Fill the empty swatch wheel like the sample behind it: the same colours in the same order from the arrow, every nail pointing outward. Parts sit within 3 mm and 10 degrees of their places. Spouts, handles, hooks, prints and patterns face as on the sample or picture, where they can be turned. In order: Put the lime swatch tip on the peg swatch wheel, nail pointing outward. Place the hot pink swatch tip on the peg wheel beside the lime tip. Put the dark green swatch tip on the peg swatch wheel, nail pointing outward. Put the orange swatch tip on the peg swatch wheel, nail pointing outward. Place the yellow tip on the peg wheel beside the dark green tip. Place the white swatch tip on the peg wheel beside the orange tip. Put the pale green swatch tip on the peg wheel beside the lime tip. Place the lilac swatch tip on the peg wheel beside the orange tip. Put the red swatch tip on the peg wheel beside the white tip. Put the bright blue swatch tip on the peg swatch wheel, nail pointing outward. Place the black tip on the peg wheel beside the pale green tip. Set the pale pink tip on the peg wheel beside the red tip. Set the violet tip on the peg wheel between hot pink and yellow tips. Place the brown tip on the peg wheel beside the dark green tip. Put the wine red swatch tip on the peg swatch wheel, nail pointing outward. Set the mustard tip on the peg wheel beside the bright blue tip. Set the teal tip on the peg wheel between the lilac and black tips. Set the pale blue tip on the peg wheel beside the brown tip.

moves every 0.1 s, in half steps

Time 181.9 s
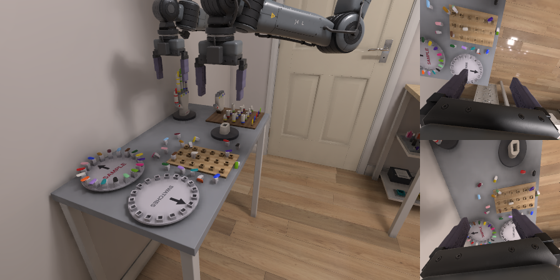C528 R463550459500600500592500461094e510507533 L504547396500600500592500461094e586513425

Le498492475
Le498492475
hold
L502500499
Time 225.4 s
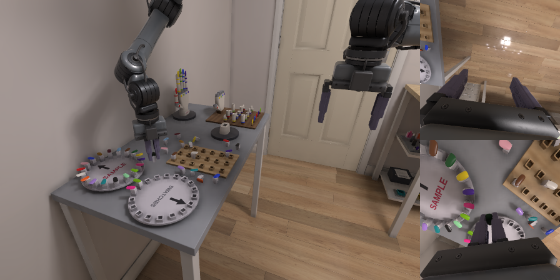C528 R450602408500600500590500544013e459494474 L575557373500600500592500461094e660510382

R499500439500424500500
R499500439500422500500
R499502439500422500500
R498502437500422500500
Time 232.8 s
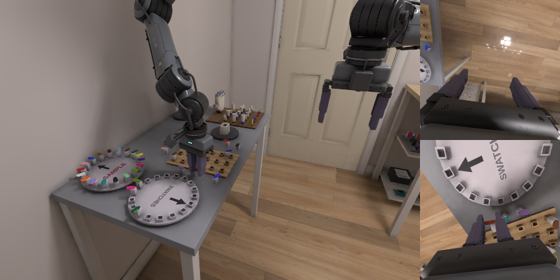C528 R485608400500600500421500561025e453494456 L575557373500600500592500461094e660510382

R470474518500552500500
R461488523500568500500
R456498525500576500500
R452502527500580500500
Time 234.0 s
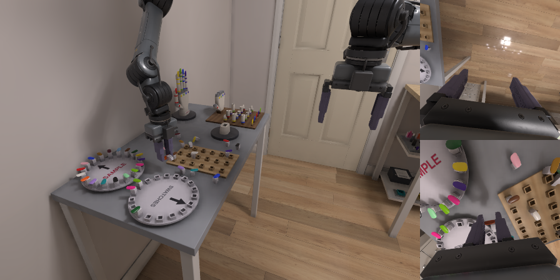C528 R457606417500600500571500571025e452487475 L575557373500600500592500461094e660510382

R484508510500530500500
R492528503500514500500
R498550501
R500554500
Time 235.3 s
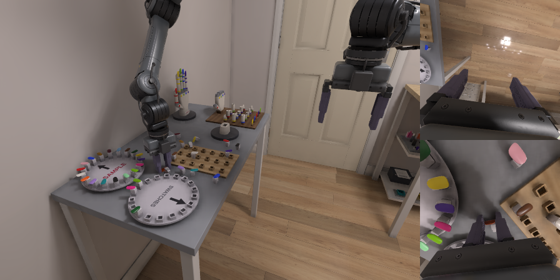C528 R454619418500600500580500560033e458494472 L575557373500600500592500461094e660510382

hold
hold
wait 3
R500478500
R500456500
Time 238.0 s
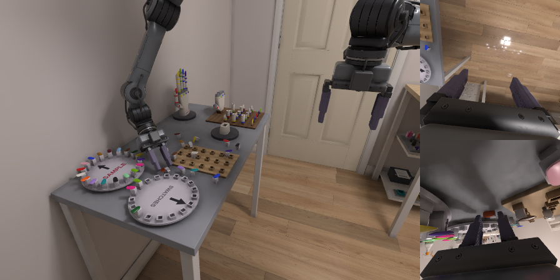C528 R457616416544571445578500562034e459496468 L575557373500600500592500461094e660510382

R500506500
R498502501
hold
R500500500500500500466
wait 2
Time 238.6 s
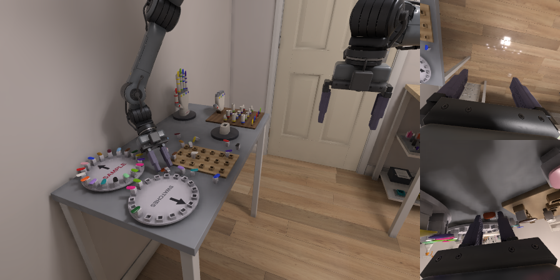C528 R456617416544571445578500562034e459497467 L575557373500600500592500461094e660510382

hold
hold
hold
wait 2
R500480500
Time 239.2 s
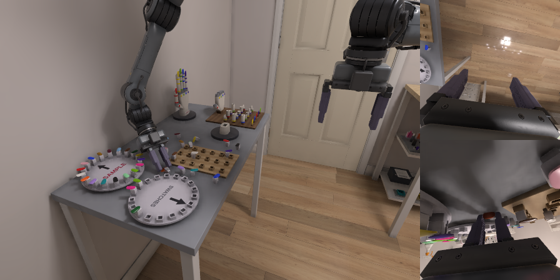C528 R456617416544571445578500562025e459497467 L575557373500600500592500461094e660510382

R500458500
R498444501501500497500
R501440497503504495500
R506448494510516486500
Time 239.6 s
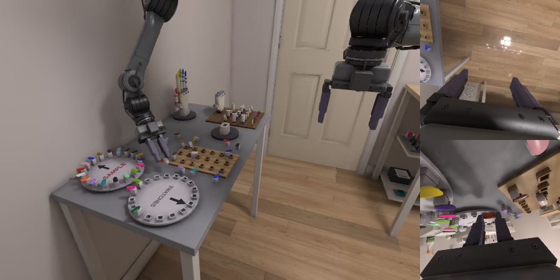C528 R456605415544571445579498561025e456488478 L575557373500600500592500461094e660510382

R510464492521530474500
R515482489532544462500
R518494485540552455500
R520502485541556453500
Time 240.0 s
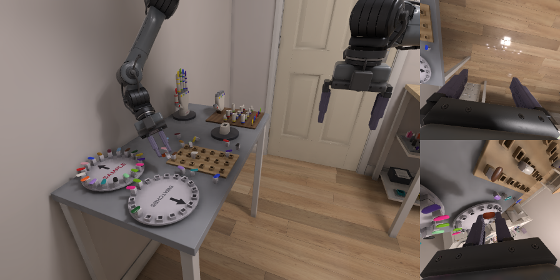C528 R460600413546571447589464530025e457488482 L575557373500600500592500461094e660510382

R518502485543558452500
R520502485545558453500
R520500483546556455500
R520502483546556455500
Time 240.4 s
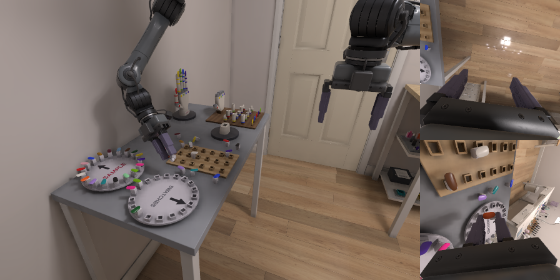C528 R464601410549572451570434474025e462493480 L575557373500600500592500461094e660510382

R518502485546558455500
R518502485546558455500
R518502484547558457500
R520504483549558458500
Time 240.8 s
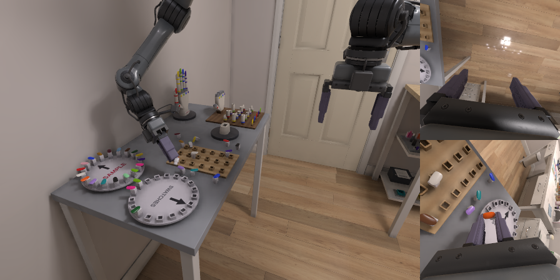C528 R468601406552571453524435428025e467499476 L575557373500600500592500461094e660510382

R520504485549556458500
R518502485549556458500
R516502486550558460500
R518504485547554463500
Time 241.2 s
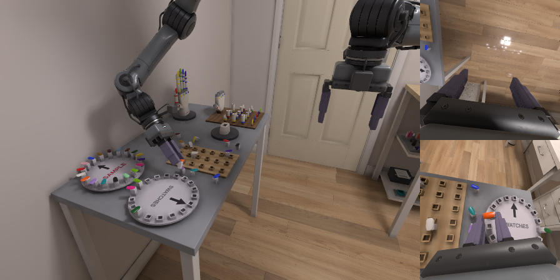C528 R472602403555571457470468410025e472504472 L575557373500600500592500461094e660510382

R516504486542548467500
R511502490532536477500
R507500496520522485500
R503500497508510493500
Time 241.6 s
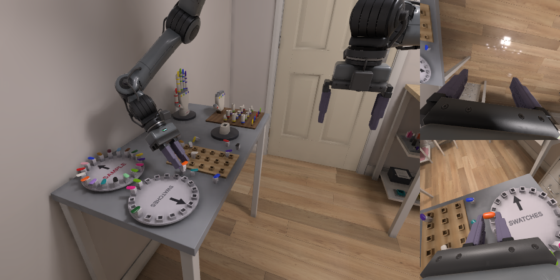C528 R475602401557571459442499418025e475506469 L575557373500600500592500461094e660510382

hold
R500500500500500500500
hold
R501502502
R501512502
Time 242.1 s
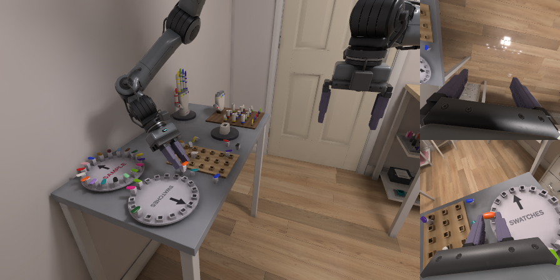C528 R475603401557571458442500419025e475507469 L575557373500600500592500461094e660510382

R501522502
R498526501
R497526499
R500522500
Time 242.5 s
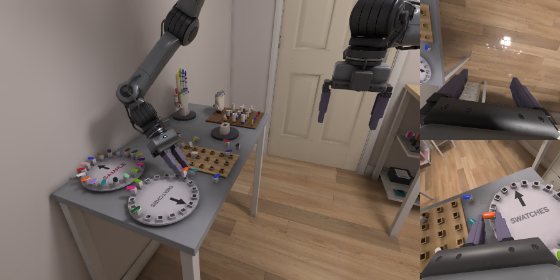C528 R475608401557570458442500419025e474507464 L575557373500600500592500461094e660510382

R500520500
R500516500
R498514501
hold
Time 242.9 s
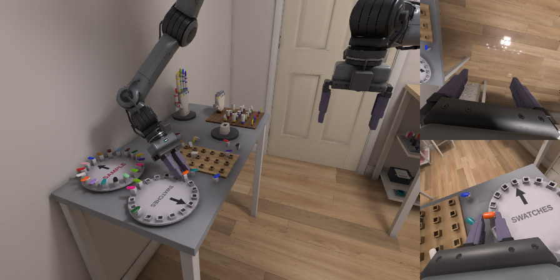C528 R475611401558570458442500419025e473508460 L575557373500600500592500461094e660510382

R498506501503500501500
hold
hold
R498502501501500502510
R498500501501500502506
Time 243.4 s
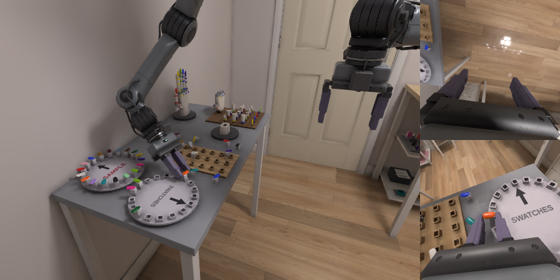C528 R475611401558570458442500418025e472508459 L575557373500600500592500461094e660510382

hold
hold
hold
hold
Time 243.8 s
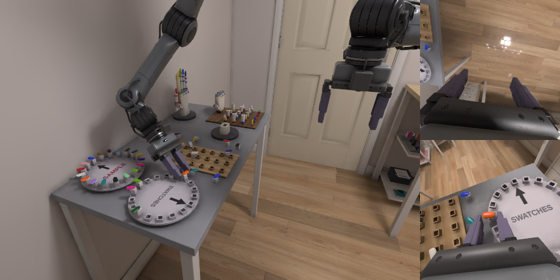C528 R475611401558570459442500419031e473508460 L575557373500600500592500461094e660510382

hold
hold
R500478500
R501458502500500500495
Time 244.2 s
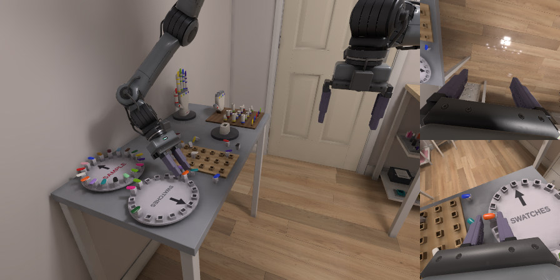C528 R475608400557571459442500419027e473508462 L575557373500600500592500461094e660510382

R500462506501498502500
R502474512501496504500
R504488537499484511500
R504498568500470519500
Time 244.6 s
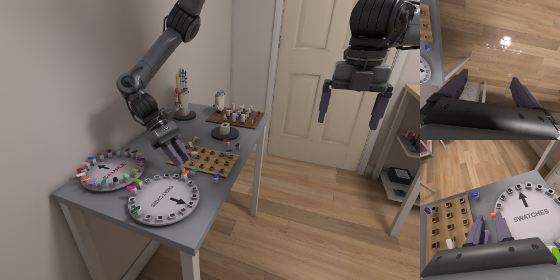C528 R475603407556575464450496414026e475505471 L575557373500600500592500461094e660510382

R505502602502454525500
R507502622501444527500
R508502630502438525500
R508504632504434520500
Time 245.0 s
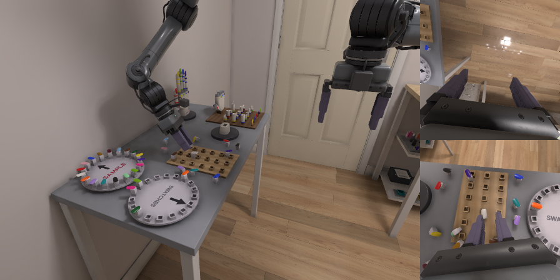C528 R477604434551586490493492401026e472497486 L575557373500600500592500461094e660510382

R506504631505434515500
R507504628506434511500
R508504624508436506500
R505504610509442503500
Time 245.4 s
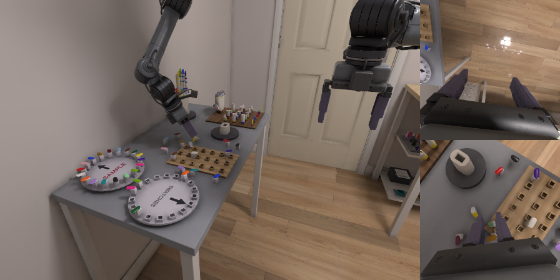C528 R479605462543589518542498409026e467488493 L575557373500600500592500461094e660510382

R504504581506458500500
R503502547504476499500
R501502521502488499500
R499500504
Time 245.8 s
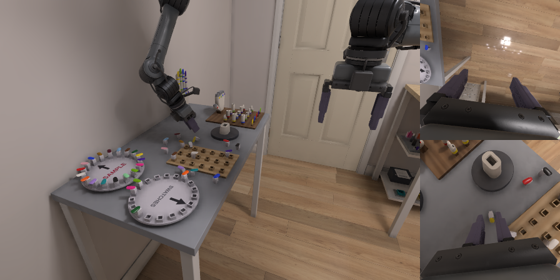C528 R479605472539588527557499418026e466485495 L575557373500600500592500461094e660510382

hold
R500500500
R500504500
R499524498
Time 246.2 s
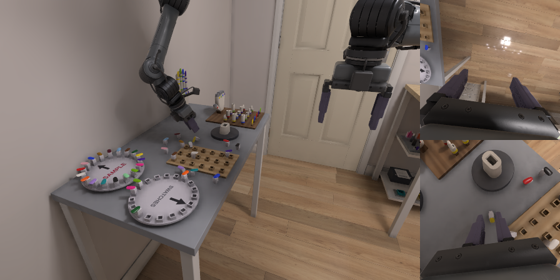C528 R479606472539588527557500418026e466485495 L575557373500600500592500461094e660510382

R499546498
R502550499
R502544499
R500530500
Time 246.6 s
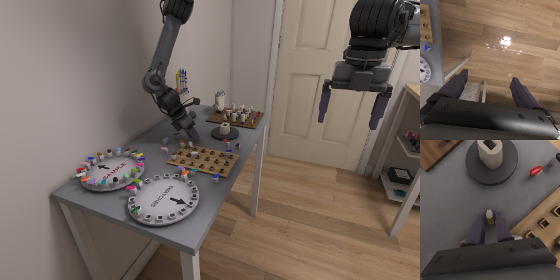C528 R479616471539588527557499418026e469492489 L575557373500600500592500461094e660510382

R500516500
hold
hold
R498500501500500500474
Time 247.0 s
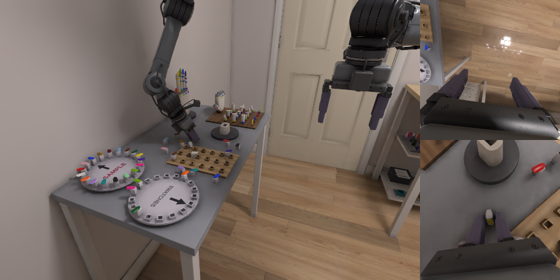C528 R479618471539588527557500418026e469493488 L575557373500600500592500461094e660510382

hold
R499500498
hold
hold
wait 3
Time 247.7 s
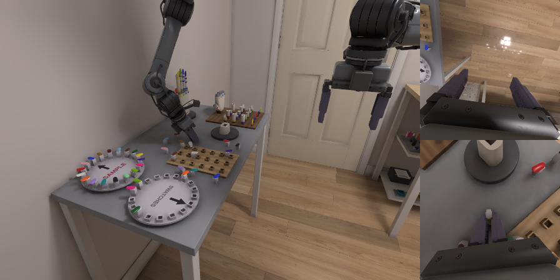C528 R479618471539588527557500418013e469493488 L575557373500600500592500461094e660510382

R500478500
R500456500
R497444499501500502500
R496442489499500503500
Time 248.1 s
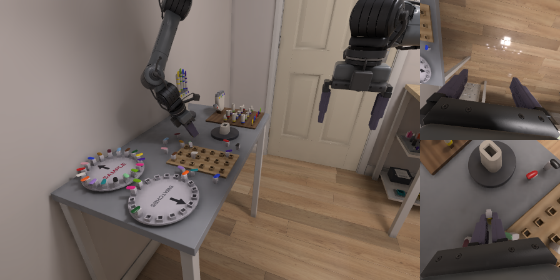C528 R479609471538588527557500418013e467488493 L575557373500600500592500461094e660510382

R489446466496500506500
R479456437492500513500
R469476409485500520500
R463494390483500525500
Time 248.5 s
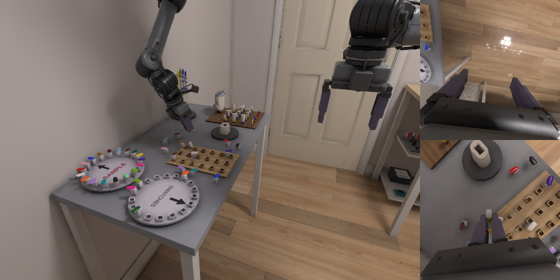C528 R474600458529593521557500418013e464483495 L575557373500600500592500461094e660510382

R458502381482500527500
R457502377480500528500
R459502379480500528500
R460502381480500528500
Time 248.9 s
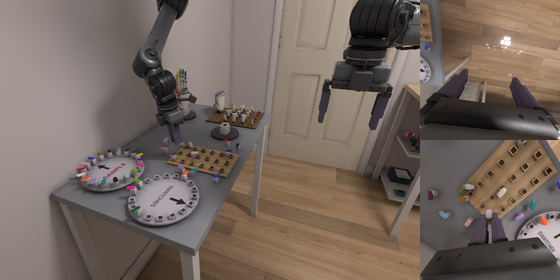C528 R465600431509599507557500418013e464489489 L575557373500600500592500461094e660510382

R460502381480500528500
R458502381482500527500
R458502381482500527500
R457502379480500528500e495526449
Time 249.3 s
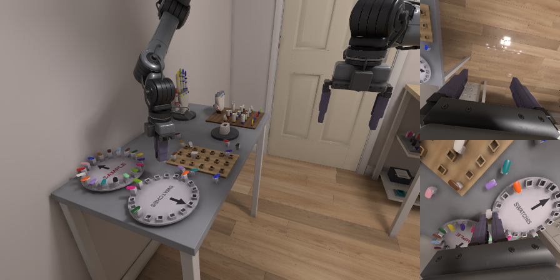C528 R455601404488599493557501418013e466496480 L575557373500600500592500461094e660510382

R460504381480500528500e492522444
R459504383480500528500e494522437
R463504388481500525500e497522434
R464502400482500523500e499520433
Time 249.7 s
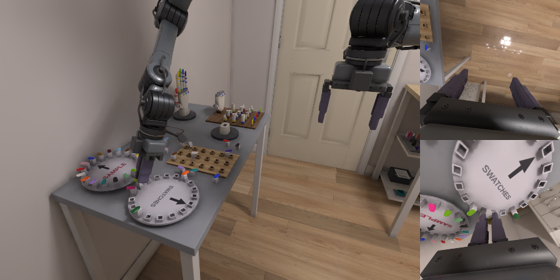C528 R446602378468592479556500417013e465502465 L575557373500600500592500461094e660510382

R473502427487500517500e499512448
R483502457493500511500
R494502481496500506500
hold
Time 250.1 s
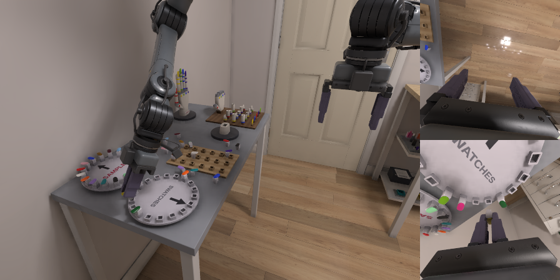C528 R442602366460587473556500417013e465504457 L575557373500600500592500461094e660510382

hold
hold
R501512502
R501524502
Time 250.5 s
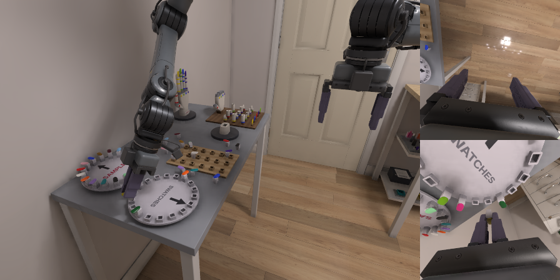C528 R442603367460587473556500417013e465504457 L575557373500600500592500461094e660510382

R502528499
R500526500
R500522500
R501518502
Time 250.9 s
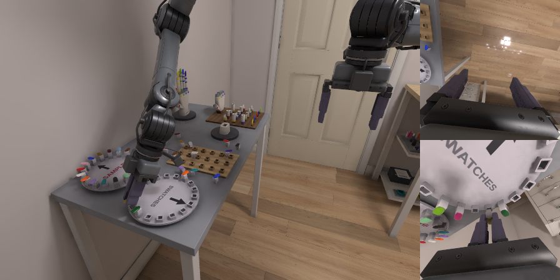C528 R442609367460587472556500417013e467506454 L575557373500600500592500461094e660510382

R502516499
R500516500
hold
hold
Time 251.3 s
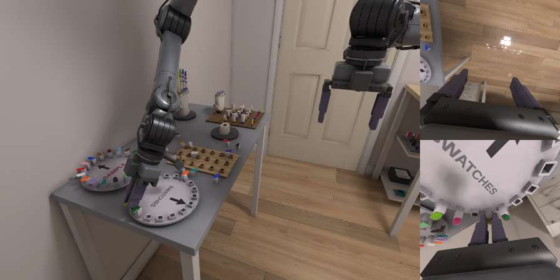C528 R443611366460587472556500417013e468507453 L575557373500600500592500461094e660510382

R501504502502500499510
R501500502502500499506
hold
hold
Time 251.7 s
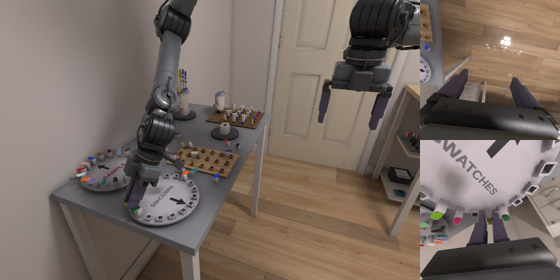C528 R443611367460587473556500417023e468507453 L575557373500600500592500461094e660510382

hold
hold
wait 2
R500478500
R500460500500500500507
